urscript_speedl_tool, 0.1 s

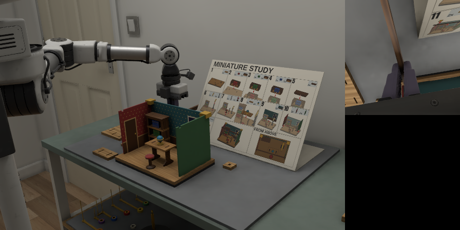R -26 445 1273, 0 100 0, 73 0 -68, 7. Base. Camera 543, -2 33 94, 100 7 0

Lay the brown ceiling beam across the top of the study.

speedl(in_tool([0.001, 0.001, -0.269, 0.00, 0.00, 0.00]), a=5)
rq_move(255)
set_base([0.000, 0.000, 0.00])
